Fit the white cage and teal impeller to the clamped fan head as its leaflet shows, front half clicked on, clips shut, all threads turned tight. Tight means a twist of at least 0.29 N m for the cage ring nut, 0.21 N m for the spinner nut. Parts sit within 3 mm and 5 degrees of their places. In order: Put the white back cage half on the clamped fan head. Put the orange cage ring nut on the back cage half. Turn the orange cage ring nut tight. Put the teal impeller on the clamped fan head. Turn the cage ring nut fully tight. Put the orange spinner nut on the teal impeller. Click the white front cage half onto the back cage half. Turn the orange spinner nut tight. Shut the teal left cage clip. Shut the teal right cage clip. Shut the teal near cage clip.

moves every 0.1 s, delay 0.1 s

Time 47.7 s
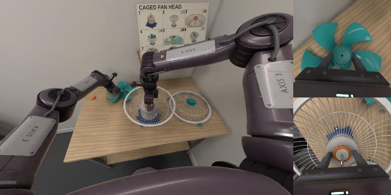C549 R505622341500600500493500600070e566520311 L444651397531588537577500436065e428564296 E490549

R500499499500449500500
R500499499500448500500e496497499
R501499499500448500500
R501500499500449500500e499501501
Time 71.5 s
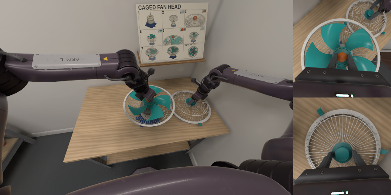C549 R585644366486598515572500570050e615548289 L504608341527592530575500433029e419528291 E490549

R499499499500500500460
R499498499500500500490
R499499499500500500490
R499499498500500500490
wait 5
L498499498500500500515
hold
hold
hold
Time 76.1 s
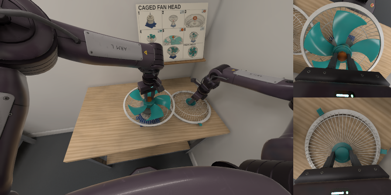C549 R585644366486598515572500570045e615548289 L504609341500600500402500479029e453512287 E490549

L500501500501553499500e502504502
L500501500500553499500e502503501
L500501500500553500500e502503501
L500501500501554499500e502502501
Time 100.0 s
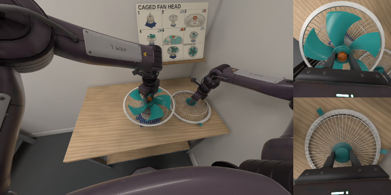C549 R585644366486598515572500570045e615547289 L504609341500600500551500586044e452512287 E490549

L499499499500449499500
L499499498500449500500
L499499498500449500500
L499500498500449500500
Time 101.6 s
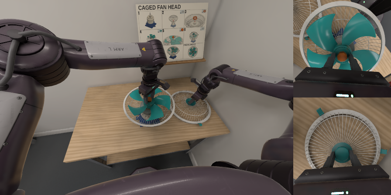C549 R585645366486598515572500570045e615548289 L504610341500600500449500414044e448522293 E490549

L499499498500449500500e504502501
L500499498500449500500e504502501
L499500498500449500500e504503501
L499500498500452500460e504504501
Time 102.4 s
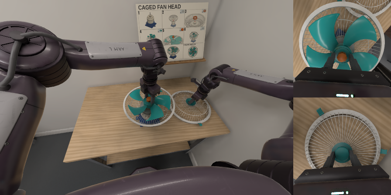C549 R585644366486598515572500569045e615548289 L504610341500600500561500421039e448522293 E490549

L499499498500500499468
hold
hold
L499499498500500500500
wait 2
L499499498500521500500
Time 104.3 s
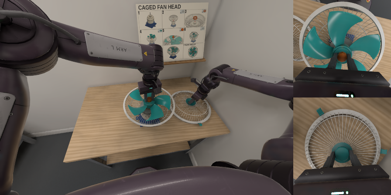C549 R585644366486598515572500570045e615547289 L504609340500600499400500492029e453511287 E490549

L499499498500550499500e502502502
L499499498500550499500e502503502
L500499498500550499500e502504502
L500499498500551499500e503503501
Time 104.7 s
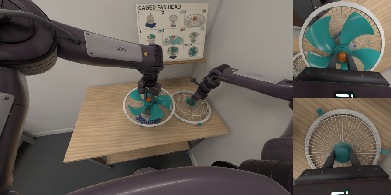C549 R585644366486598515572500570045e615548289 L504610341499600500423500563029e453512287 E490549

L500499498500551499500e502503501
L500499498500550499500e502503502
L500499498500550499500e502503502
L500499498500551500500e503502501
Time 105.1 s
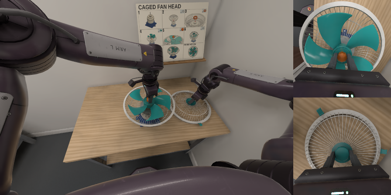C549 R585644365486598515572500569045e615548289 L504610341500600500488500599029e453511287 E490549

L499499497500548500500e503503502
L499499497499530500500
L499499497499511500500
hold
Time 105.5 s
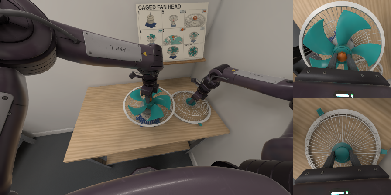C549 R585644365486598515572500570045e615548289 L504610341500600500541500591030e453511287 E490549

hold
L499499497500501500521
hold
hold
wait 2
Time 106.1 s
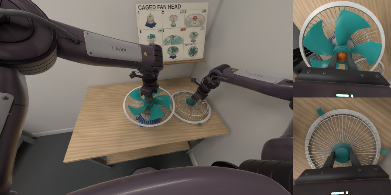C549 R585644365486598515572500570045e615548289 L504610340500600500542500591039e453511287 E490549

hold
hold
hold
R500489498 L498494499500494499500
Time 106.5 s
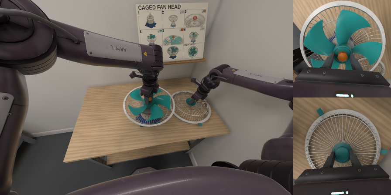C549 R585644366486598515572500569045e615548289 L504610341500600500542500591050e453511287 E490549

R501472496 L496483499500484499500
R502457494 L491478500500471500500
R503449491500499500500 L485483502500459500500
R504446490 L479490504500452500500
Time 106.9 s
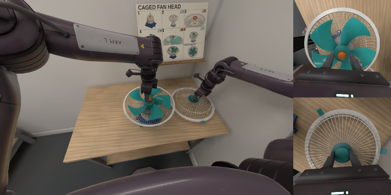C549 R586629364486598515571500570045e618544284 L500603342500600500501500600050e448510287 E490549

R504446490e503487492 L477494504500451500500
R502450490e502487493 L478496505500454500460
R499456490e501489495 L480497504500458501460
R496460489e499484496 L482497503500461501460
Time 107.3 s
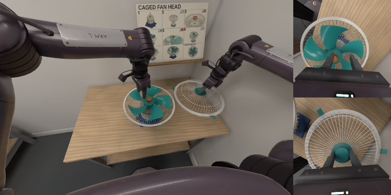C549 R587607360486598515571500570045e620540280 L491601344500600500436500577050e441514289 E490549

R487459488500499500500e495473497 L482498503500459500500e492504502
R476459487e492468498 L479498504500454500500e492502500
R464467487e490473502 L476498505500451500460e492502500
R454479487e488480508 L476500506500450500500e494501500
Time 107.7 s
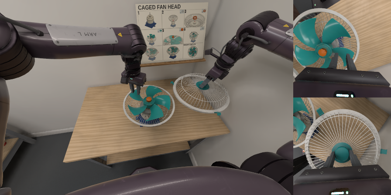C549 R577591355486598515571500571045e617528278 L483600347500600500402500519011e435515289 E490549

R449487488e487484512 L478500507500450500500e493503501
R449491488500499500500e485486514 L479499506500451500500e494503501
R449493488e483486516 L479500505500451500500e493504500
R448494488e480486517 L479499505500450500500e495502500
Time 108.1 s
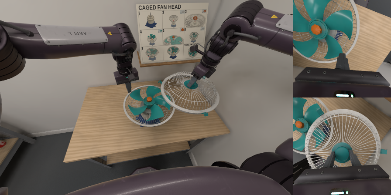C549 R556587350486598515571499571045e612522283 L474600350500600500416500446000e431515288 E490549

R447495487e478486518 L478499505500450500500e495504501
R447497487e475486519 L478499506500450501500e495504501
R447498488e472487520 L478500505500450500500e495505502
R447499489e469488521 L478500505500450500500e496503501
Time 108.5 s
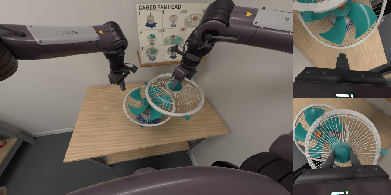C549 R533586346486598515571499571045e602515291 L464600353500600500477500403000e427516288 E490549

R448501490500499501500e467490521 L479500505500450500500e497503501
R449503490e464491520 L479499506500450500500e497504501
R454506490500499500500 L479499505500450500500e497506502
R461511491 L479499505500450500500e498505502
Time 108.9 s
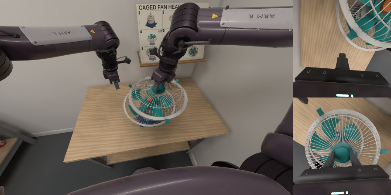C549 R511588342486598514570500571045e587511299 L455600356500600500551500414000e424517288 E490549

R475516494 L480500505500453500500e498506503
R490521498 L482500504500456500500e499505503
R500517499 L489499502500469500500e502503503
R502508498 L496499500500485501500
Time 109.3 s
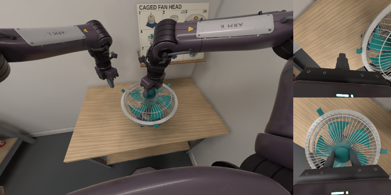C549 R505597340486598514570500572045e582514303 L448600359501600500592499460000e423518288 E490549

R501502498 L499499498500495501500
R500501498 L500499498500499500500
R500500499
hold
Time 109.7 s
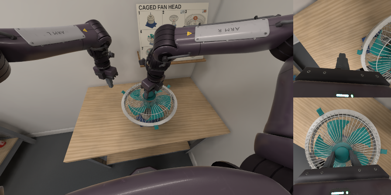C549 R505598340486598514570500572045e582514303 L448600359500600500594500465000e423518288 E490549

hold
hold
hold
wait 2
L500499497
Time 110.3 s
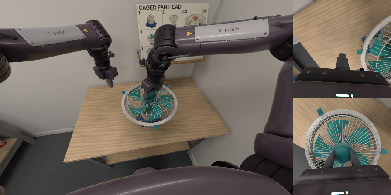C549 R505598341486598514570500572045e582514303 L448600359500600500594500465000e423518288 E490549

R501499498
hold
hold
hold
R500499500
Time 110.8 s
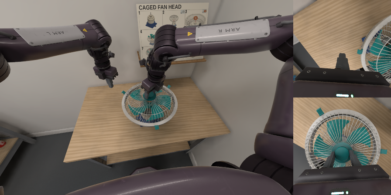C549 R505598340486598514570500572045e582514303 L448600359500600500594500465000e423518288 E490549

R500500501501499501500
R500506500
R500512499500500500500
R500511499
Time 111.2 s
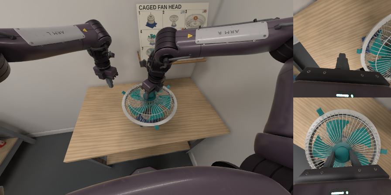C549 R505601341485598514569500572045e583516304 L448600359500600500594500465000e423518288 E490549

R500507499 L500500499
R500503499
R500502499
R500499499
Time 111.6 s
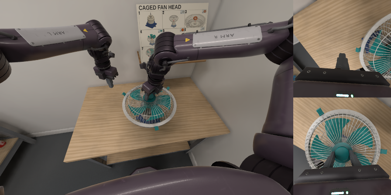C549 R505603341485598514569500572045e582517305 L448600359500600500594500465000e423518288 E490549

R500496499
R500495499
hold
hold
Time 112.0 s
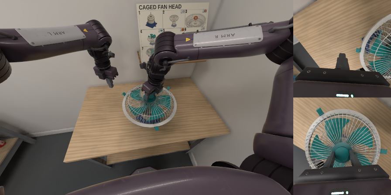C549 R505603341485598514569500572045e583517304 L448600359500600500593500465000e423518288 E490549

R500495499500500500520
hold
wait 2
R500496498
hold
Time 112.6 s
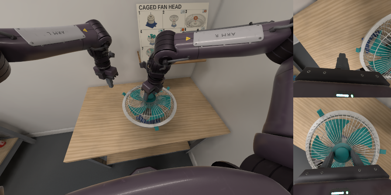C549 R505601341485598515569500572066e583516304 L448600359500600500593500465000e423518288 E490549

R502494500 L506502497
R507481502499501499500 L518504495
R516477509498502498500 L527506494
R528485520497502497500e502494495 L531507493
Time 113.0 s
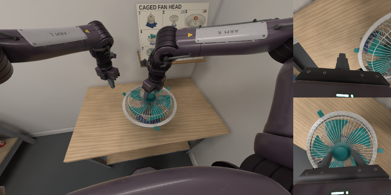C549 R507596342486598514570500571065e584514302 L453602358500600500593500464000e425519289 E490549

R535495527496503496460e500497498 L526509494
R537502530495503496460e498502502 L516512497
R536506531495503496460e495504505 L507510498
R535509530496503496500e491504507 L502506498
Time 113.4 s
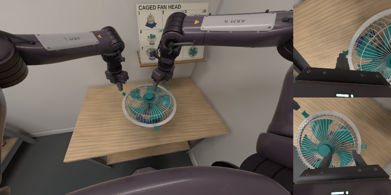C549 R522595355492599507573501569065e584514302 L462606357500600500594500465000e427522291 E490549

R533512527497503496500
R529517523497503496460
R522519517498503496461
R513518510499502497500
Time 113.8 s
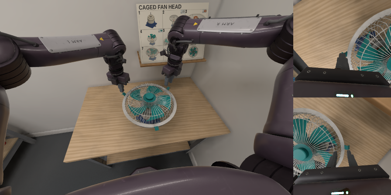C549 R536602367497600501576501565025e581517306 L463607356500600500594500465000e427522291 E490549

R507514505499501498500
R502507501
hold
R499499498
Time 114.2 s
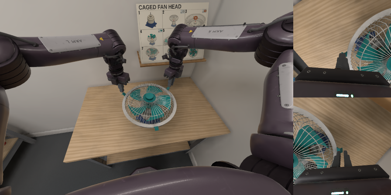C549 R539607369500600500577500564000e579520307 L463607356500600500593500465000e427522291 E490549

hold
hold
hold
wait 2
R500504499 L499504498
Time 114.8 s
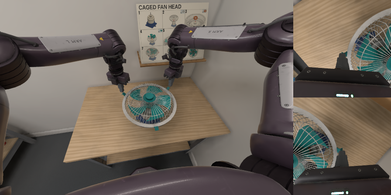C549 R539607369500600500577500564000e579520307 L463607356500600500594500465000e427522291 E490549

R501509499 L499509499
R501513499 L499514499
R500515499 L499515499
R498516498 L502517497
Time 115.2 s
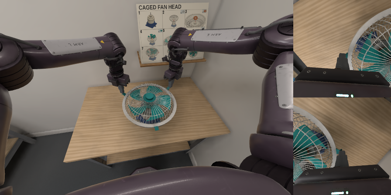C549 R540611370500600500577500564000e580522309 L462611357500600500594500465000e427525292 E490549

R497514497 L502513498
R495507496 L504506497
R494501494 L505502495
R495499494 L504500495
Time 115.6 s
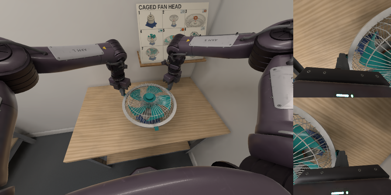C549 R539616369500600500577500564000e580524309 L464616356500600500593500465000e427527293 E490549

L501498497
R502494500 L497495498
R506488503 L493490498
R511476504e496489497 L492479491500505500500
